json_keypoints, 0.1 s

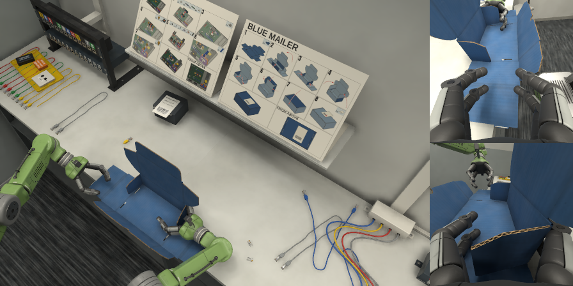R 589 -103 884, 15 97 -17, 98 -13 12, 82, tips 18 -49 147, 18 50 146, -18 49 146, -18 -49 146. L 531 183 905, 10 -83 -56, -99 -1 -15, 48, tips 18 32 146, 18 -32 146, -18 -32 147, -18 32 147. Base. Camera 154 -579 2168, 50 32 -81, 53 -85 0
{"right": {"points": [571.4, -220.3, 903.9, 538.8, -96.7, 877.8, 639.6, -110.0, 889.7], "thumb": [18.5, -48.8, 146.6], "index": [18.4, 49.6, 146.3], "middle": [-18.4, 49.1, 146.1], "ring": [-18.4, -48.9, 146.4]}, "left": {"points": [519.3, 281.7, 972.0, 497.2, 182.2, 900.1, 564.5, 183.1, 910.4], "thumb": [18.5, 31.9, 146.5], "index": [18.4, -32.2, 146.4], "middle": [-18.4, -32.0, 146.8], "ring": [-18.4, 32.2, 146.7]}, "base": [0.0, 0.0, 0.000]}

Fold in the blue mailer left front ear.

{"right": {"points": [569.2, -219.0, 894.4, 544.8, -96.6, 866.9, 630.8, -108.0, 879.8], "thumb": [18.9, -48.8, 146.6], "index": [18.4, 43.5, 146.6], "middle": [-18.4, 49.0, 146.0], "ring": [-18.4, -39.8, 147.2]}, "left": {"points": [495.6, 297.4, 968.7, 478.3, 198.1, 895.1, 545.3, 199.0, 910.2], "thumb": [18.5, 32.5, 146.5], "index": [18.4, -32.4, 146.1], "middle": [-18.4, -31.8, 146.8], "ring": [-18.4, 32.5, 146.9]}, "base": [0.1, 0.1, 0.000]}
